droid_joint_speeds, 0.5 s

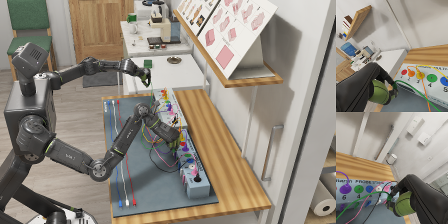R joints 64 26 -29 89 13 -105 49, 627 -287 180, 18 -3 -98, 81 -56 17, 0, tips 15 36 124, 16 58 126, 6 45 63, -10 43 56, -22 42 51. L joints 86 43 -71 94 35 -104 86, 604 312 180, 22 13 -97, -62 -74 -24, 0, tips 16 -36 124, 16 -58 126, 7 -45 63, -10 -42 56, -22 -41 51. Torso joints 415. Base. Camera 342 -1471 1148, 18 82 -54, 98 -20 2

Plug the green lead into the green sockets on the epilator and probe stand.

[0.07, -0.29, 0.11, -0.51, -0.11, 0.44, 0.45, 1.00, 0.000, 0.002, 0.000, 0.002, -0.004, 0.001, 0.000, 0.000, 0.000, 0.000, 0.000, 0.000, 0.000, 0.000, 0.000, -0.13, -0.32, 0.15, -0.40, -0.16, 0.16, 0.58, 1.00, 0.000, 0.000, 0.000, 0.000, 0.000, 0.000, 0.000, 0.000, 0.000, 0.000, 0.000, 0.000, 0.000, 0.000, 0.000, 0.006, 0.000, 0.000, 0.000]
